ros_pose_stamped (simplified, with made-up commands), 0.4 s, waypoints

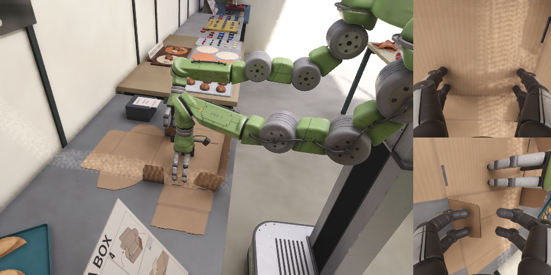R 654 -140 67, 4 54 -84, 7 84 54, 43, tips 18 -28 131, 18 31 131, -18 31 131, -18 -30 131. L 584 4 15, 1 0 -100, 6 100 0, 126, tips 19 71 147, 18 -71 146, -18 -71 146, -18 70 147. Base. Camera 471 764 697, 4 -81 -58, -99 -9 7
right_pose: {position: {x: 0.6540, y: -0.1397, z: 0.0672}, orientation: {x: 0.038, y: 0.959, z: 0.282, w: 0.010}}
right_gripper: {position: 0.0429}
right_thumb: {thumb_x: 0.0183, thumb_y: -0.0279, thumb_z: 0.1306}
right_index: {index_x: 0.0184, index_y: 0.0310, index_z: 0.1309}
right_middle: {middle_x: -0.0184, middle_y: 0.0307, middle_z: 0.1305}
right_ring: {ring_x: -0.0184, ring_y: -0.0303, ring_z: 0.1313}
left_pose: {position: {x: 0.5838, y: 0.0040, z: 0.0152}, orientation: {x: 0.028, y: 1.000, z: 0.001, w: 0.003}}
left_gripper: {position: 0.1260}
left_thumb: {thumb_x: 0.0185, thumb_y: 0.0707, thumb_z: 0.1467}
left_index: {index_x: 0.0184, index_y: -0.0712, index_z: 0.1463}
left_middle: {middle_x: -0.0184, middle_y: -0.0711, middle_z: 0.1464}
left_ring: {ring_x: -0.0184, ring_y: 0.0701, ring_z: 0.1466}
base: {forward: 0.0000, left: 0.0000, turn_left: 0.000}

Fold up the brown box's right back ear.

right_pose: {position: {x: 0.6575, y: -0.1005, z: 0.0329}, orientation: {x: 0.037, y: 0.985, z: 0.168, w: 0.005}}
right_gripper: {position: 0.0473}
right_thumb: {thumb_x: 0.0180, thumb_y: -0.0316, thumb_z: 0.1319}
right_index: {index_x: 0.0184, index_y: 0.0314, index_z: 0.1308}
right_middle: {middle_x: -0.0184, middle_y: 0.0311, middle_z: 0.1309}
right_ring: {ring_x: -0.0184, ring_y: -0.0309, ring_z: 0.1314}
left_pose: {position: {x: 0.5816, y: 0.0044, z: 0.0035}, orientation: {x: 0.027, y: 1.000, z: -0.001, w: 0.001}}
left_gripper: {position: 0.1110}
left_thumb: {thumb_x: 0.0178, thumb_y: 0.0651, thumb_z: 0.1485}
left_index: {index_x: 0.0184, index_y: -0.0693, index_z: 0.1471}
left_middle: {middle_x: -0.0184, middle_y: -0.0703, middle_z: 0.1466}
left_ring: {ring_x: -0.0184, ring_y: 0.0675, ring_z: 0.1476}
base: {forward: 0.0000, left: -0.0001, turn_left: -0.001}
